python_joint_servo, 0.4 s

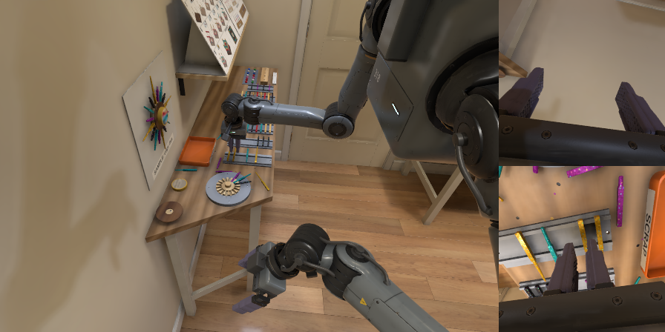R joints 2 6 13 87 4 -90 74, 431 -398 63, -1 -10 -100, 100 -2 0, 16. L joints -18 46 -44 130 31 -63 31, 330 210 156, 56 0 -83, 0 100 0, 94. Torso joints 670. Base. Camera 305 520 794, 5 -74 -67, -100 -9 3
right.servo_j([0.033, 0.107, 0.220, 1.526, 0.068, -1.565, 1.295])
right.gripper.move(0.016)
left.servo_j([-0.308, 0.800, -0.775, 2.265, 0.540, -1.096, 0.543])
left.gripper.move(0.094)
torso.move(0.670)
base.move(0.000, 0.000, 0.000)

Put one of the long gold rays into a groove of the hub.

right.servo_j([0.040, 0.107, 0.234, 1.518, 0.056, -1.563, 1.275])
left.servo_j([-0.307, 0.799, -0.775, 2.265, 0.539, -1.096, 0.544])
